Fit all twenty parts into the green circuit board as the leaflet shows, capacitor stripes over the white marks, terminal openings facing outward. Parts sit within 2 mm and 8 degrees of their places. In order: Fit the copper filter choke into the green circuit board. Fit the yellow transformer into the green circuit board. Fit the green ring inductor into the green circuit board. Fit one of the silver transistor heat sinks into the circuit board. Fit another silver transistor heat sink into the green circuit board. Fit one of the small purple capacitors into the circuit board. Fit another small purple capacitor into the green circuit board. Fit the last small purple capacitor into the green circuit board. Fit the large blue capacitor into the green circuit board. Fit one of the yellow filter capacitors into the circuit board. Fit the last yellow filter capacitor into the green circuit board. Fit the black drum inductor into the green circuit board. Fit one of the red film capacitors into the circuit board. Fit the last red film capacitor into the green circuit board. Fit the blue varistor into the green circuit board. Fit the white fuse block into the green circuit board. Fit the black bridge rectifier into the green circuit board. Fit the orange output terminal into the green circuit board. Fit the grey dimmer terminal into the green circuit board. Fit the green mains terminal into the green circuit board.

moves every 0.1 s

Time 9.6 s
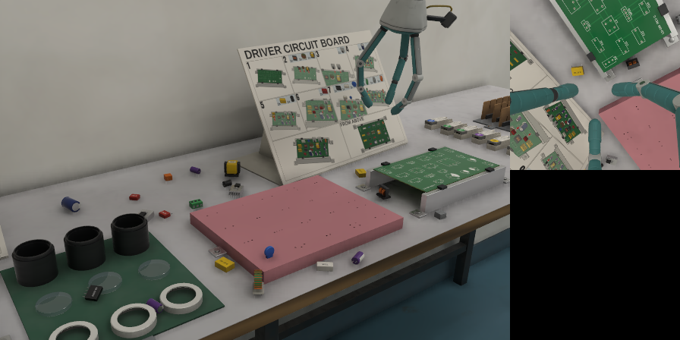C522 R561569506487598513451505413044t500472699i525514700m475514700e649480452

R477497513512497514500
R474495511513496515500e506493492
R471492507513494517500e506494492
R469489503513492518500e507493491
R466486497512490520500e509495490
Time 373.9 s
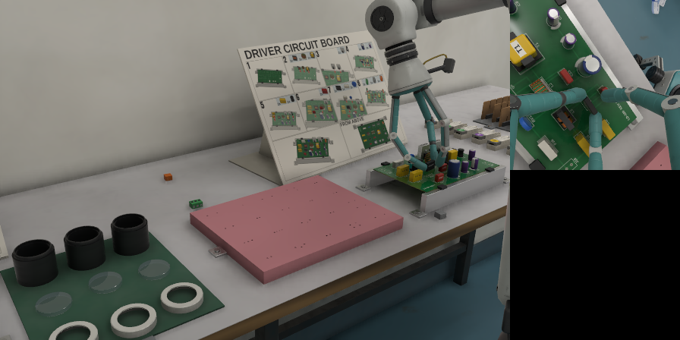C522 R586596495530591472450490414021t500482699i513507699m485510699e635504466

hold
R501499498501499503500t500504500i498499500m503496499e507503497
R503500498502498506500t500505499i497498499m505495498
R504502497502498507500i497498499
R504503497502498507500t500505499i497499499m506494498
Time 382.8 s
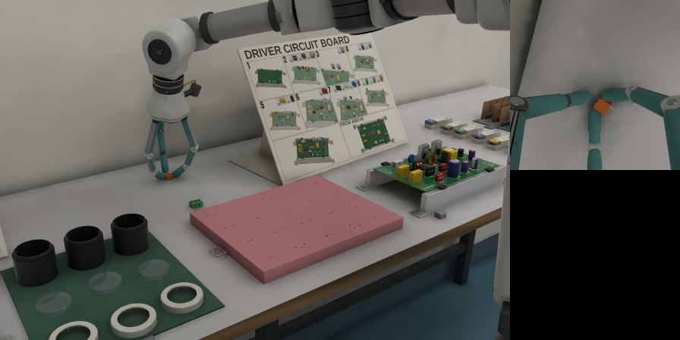C522 R451610516489597523541526413015t500488700i514508699m488507700e542517473

hold
Ri495498500m503499499
hold
Rt500499501i495499499m504500499
hold
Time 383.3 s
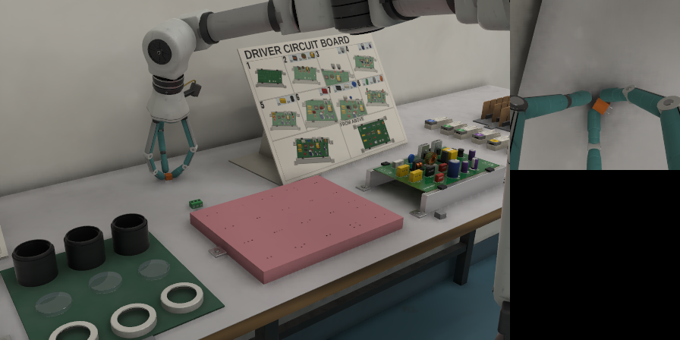C522 R451610516489597523541526413013t500489699i512506700m487506700e542517473

Ri495499499m505500499
Ri495499499
Rm506499499
R500496498i494499498m506499498
R500491498m507499498
R501488495500498500500
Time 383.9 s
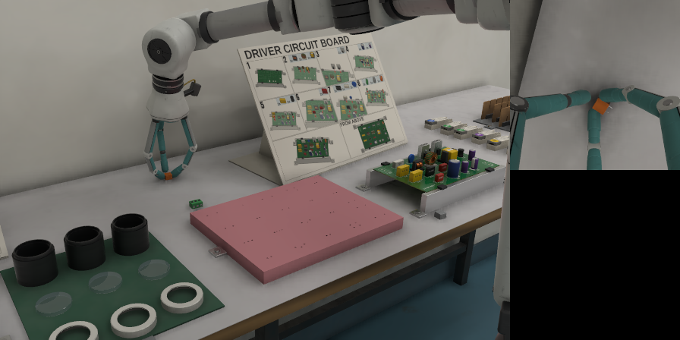C522 R451609516489597523541526413013t500488700i512506700m488506700e543516473

R504487491500496500500
R507490481500491499500i493500498m508500498
R511492471499485499500
R514494463499480499500
R516494459498478499500m508499498
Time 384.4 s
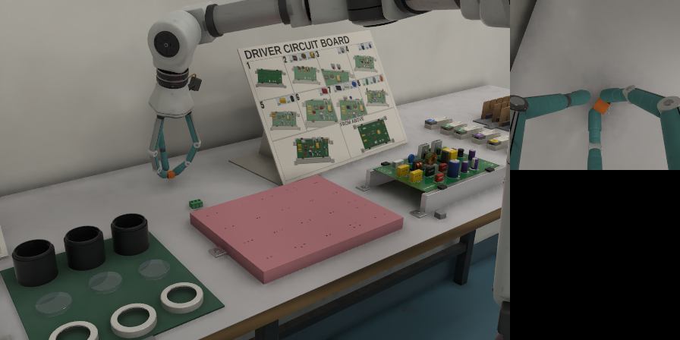C522 R454606508486597521555525420014t500488700i512506700m488507700e550514476

R517494457499477499500i492499497m509499497
R516494456499477499500
R516494456499477499500i491499497m509498497
R516494456499477500500
R517494456499477500500
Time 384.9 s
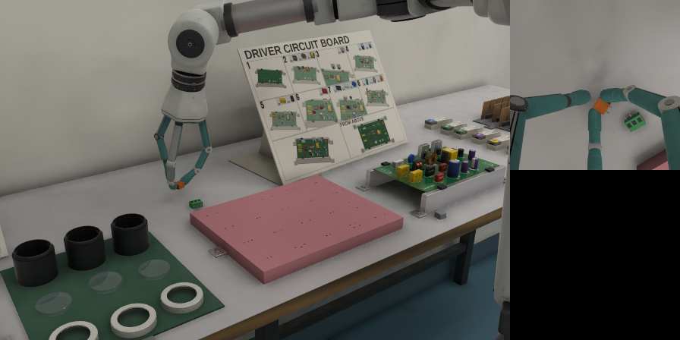C522 R461604489481597514579524443013t500488700i512506700m488506700e562512480

R517494456499477500500i490499497m510499497
R516494456500477501500
R516494456500477501500m510498497
R515494460500479501500i489498497e516498502
R513495467500483501500e514496502
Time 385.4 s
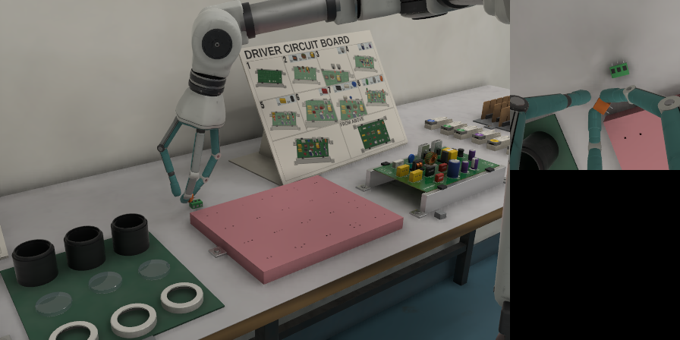C522 R467602470476597507593525473013t500488700i512506700m488506700e570512481

R509496477500489501500m511498497
R505498487i489499497
Ri488499497
hold
hold
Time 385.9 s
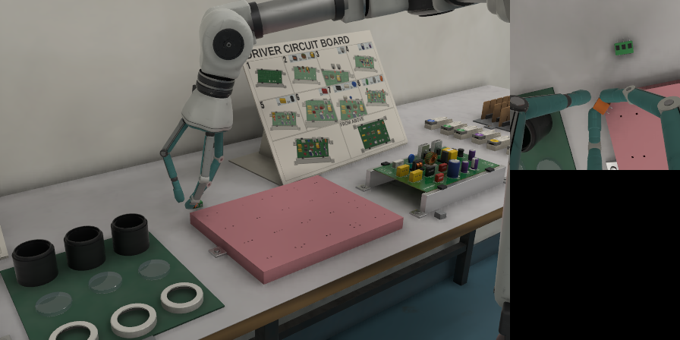C522 R469601465474597505595526482013t500488700i512506700m488506700e572511482

Ri488498496m512498496
R500500499
R500505499i487498496
R500510499500499499500
R500511499m513498497
R500509499m513498496
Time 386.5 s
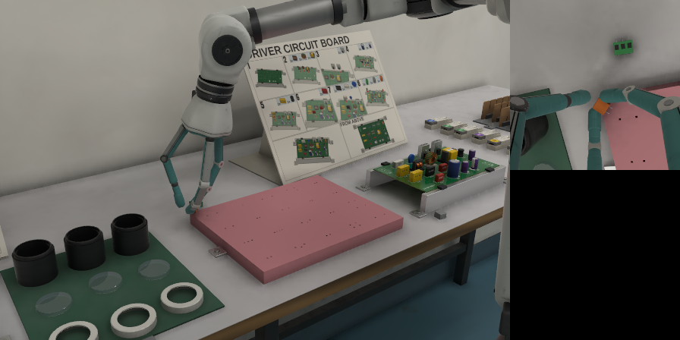C522 R470604465475597504595525483013t500488700i511506700m488506700e571512481

R500505499
Ri486498496
R500496499501501500500m514499496
R501492500501503500500
R505491504504510502500
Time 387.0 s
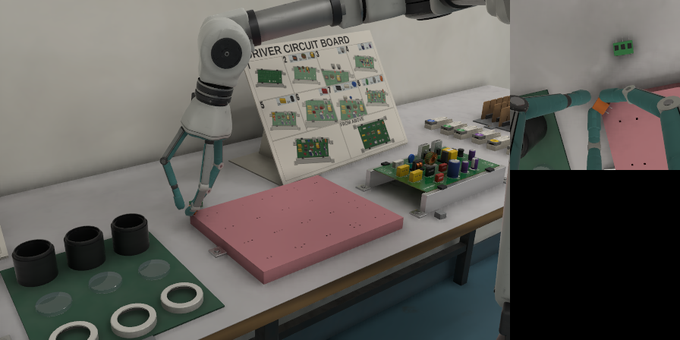C522 R469604465475597505595525482013t500488700i512506700m489506700e571512481

R511492509506519505500
R518495515510530510500
R522497520512538514500i485499495
R524497522513541518500
R524497522512540520500m515499496
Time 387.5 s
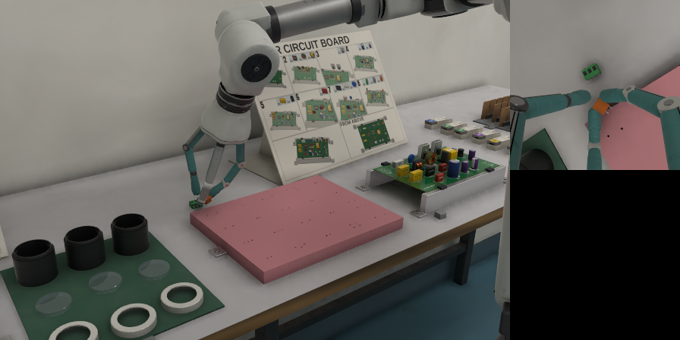C522 R476602474469590530575543449013t500488700i511506700m489506700e579511482

R519497517510532518500i485498495
R514499512507523514500i484498495
R508504505504513508500e503503500
R505509500502506504500m516498495
R504512496
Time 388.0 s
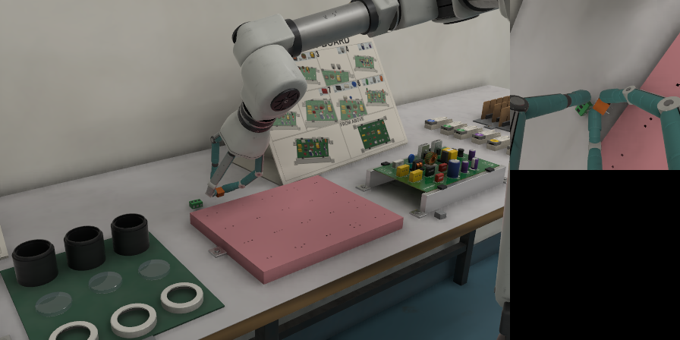C522 R482603480466580549546560434013t500488700i511506700m488506700e582514482

R503512495500500500500
R502507496496500497500
R501501498492500494500m517498494
R500495499487500490500i484498495
R499493500483500488500
